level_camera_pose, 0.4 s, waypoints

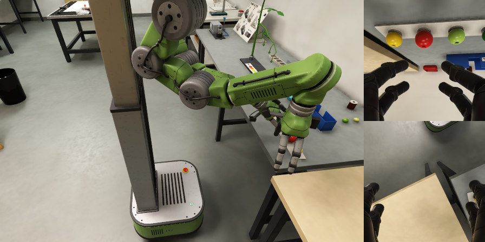R 306 477 441, 0 100 0, 32 0 95, 126, tips 18 -74 147, 18 74 147, -18 74 147, -18 -74 147. L 438 565 676, 81 58 -10, 12 0 99, 47, tips 18 32 146, 18 -31 146, -18 -31 146, -18 31 146. Base. Camera 1456, -1 63 77, 100 1 0
R577619360500600500532500595126t500500500i500500500m500500500r500500500 L610641419581558490512500599047t500500500i500500500m500500500r500500500 B500500500

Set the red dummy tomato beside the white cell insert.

R576619360 L621658417581558490512500599047t500499499
